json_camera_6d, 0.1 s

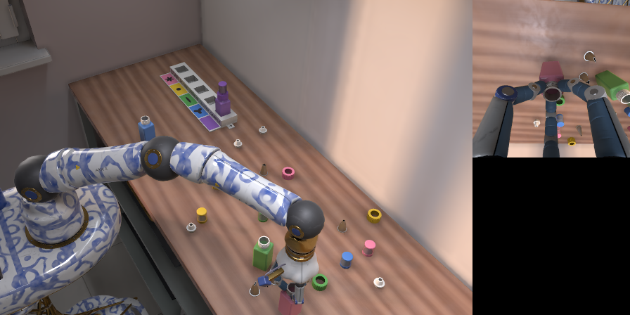R 129 297 1104, -1 71 70, -8 -70 71, 21, tips 0 -17 145, 17 10 146, -17 9 146. Base. Camera 1110, 1 -73 -69
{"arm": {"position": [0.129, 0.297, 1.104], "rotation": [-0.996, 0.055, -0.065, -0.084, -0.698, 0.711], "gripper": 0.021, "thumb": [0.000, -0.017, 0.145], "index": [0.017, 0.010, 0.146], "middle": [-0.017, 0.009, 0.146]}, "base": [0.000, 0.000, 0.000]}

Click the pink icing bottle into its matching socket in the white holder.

{"arm": {"position": [0.121, 0.244, 1.092], "rotation": [-0.997, 0.049, -0.058, -0.076, -0.705, 0.705], "gripper": 0.006, "thumb": [0.000, 0.007, 0.131], "index": [-0.015, -0.009, 0.122], "middle": [0.015, -0.008, 0.122]}, "base": [0.000, 0.000, 0.000]}
